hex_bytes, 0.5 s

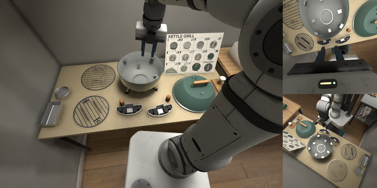R 28 344 438, -7 100 0, 100 7 -6, 32. Camera 1490, 0 84 55, 100 0 0

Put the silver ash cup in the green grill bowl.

81C302B4F896808800C2A
